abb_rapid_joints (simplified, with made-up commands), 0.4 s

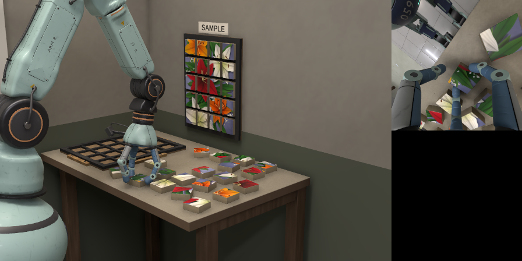R joints 4 13 131 -3 39 -9, 275 -30 24, -22 -3 -97, 96 14 -22, 53, tips 0 -32 147, 31 17 147, -31 17 147. Torso joints 208. Base. Camera -568 -1231 542, 64 72 -26, 75 -67 -1
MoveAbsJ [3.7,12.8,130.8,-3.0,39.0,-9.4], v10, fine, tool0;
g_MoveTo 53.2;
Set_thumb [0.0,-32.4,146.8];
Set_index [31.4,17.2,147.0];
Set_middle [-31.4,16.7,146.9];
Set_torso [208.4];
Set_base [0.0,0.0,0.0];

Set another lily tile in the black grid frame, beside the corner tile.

MoveAbsJ [3.7,12.8,130.8,-3.0,38.9,-9.3], v10, fine, tool0;
g_MoveTo 34.1;
Set_thumb [0.0,-28.2,145.0];
Set_index [22.4,13.1,144.5];
Set_middle [-22.4,12.7,144.4];
